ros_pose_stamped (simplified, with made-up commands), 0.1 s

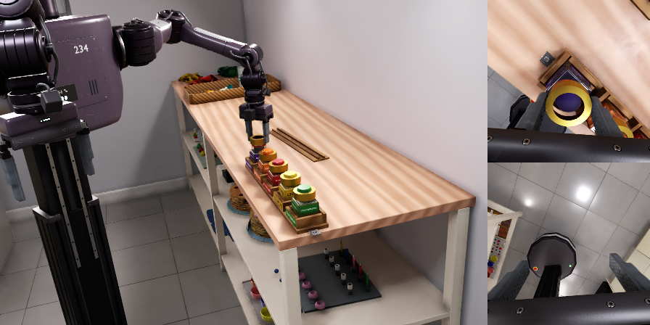R 464 -216 359, 0 0 -100, 0 -100 0, 110. L 117 617 117, 0 0 -100, 99 15 0, 57. Base. Camera 1210 -482 639, -68 63 -36, 71 70 -10
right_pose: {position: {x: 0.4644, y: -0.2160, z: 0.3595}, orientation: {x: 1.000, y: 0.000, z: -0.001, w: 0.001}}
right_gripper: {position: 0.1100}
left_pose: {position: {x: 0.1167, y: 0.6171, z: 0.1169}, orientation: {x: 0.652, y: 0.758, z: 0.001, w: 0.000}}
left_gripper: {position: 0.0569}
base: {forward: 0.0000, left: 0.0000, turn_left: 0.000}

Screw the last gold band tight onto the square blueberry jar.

right_pose: {position: {x: 0.4641, y: -0.2161, z: 0.3596}, orientation: {x: 1.000, y: 0.000, z: -0.001, w: 0.000}}
left_pose: {position: {x: 0.1177, y: 0.6182, z: 0.1169}, orientation: {x: 0.652, y: 0.758, z: 0.000, w: 0.000}}
left_gripper: {position: 0.0469}
